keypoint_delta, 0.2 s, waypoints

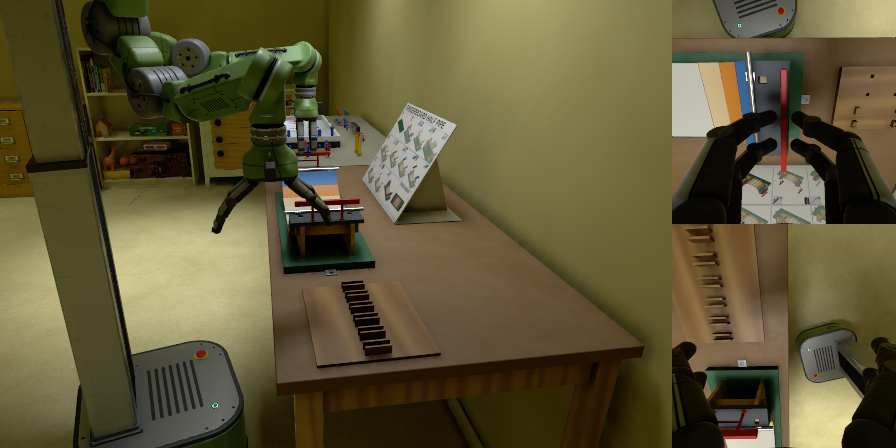R -110 319 777, 1 100 -2, -99 0 -16, 126, tips 19 -96 131, 18 96 132, -18 96 133, -18 -96 132. L -86 319 1388, 1 100 0, -13 0 99, 15, tips 18 15 146, 18 -16 146, -18 -16 146, -18 16 146. Base. Camera 1259, 0 37 93, 100 0 0

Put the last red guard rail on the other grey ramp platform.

R500500500500500500500500500t500501500i500500500m500500500r500500500 L501468501499501504500500495t500501500i500499500m500499500r500501500 B500500500
